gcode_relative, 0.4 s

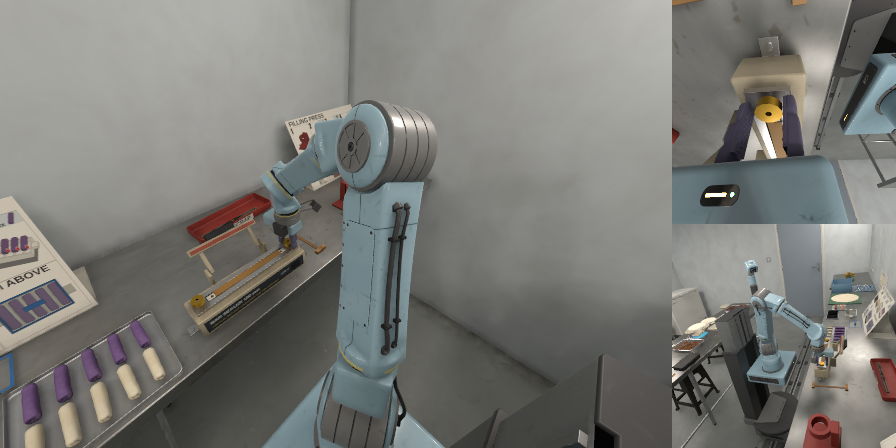R 432 -167 80, 0 0 -100, -99 -16 1, 35. Base. Camera -2 121 551, 53 -58 -62, -74 -68 0

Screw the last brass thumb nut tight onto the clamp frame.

G91 G1 X2.4 Y-1.1 Z-0.9 A-0.1 B0.0 C7.9 S0.0
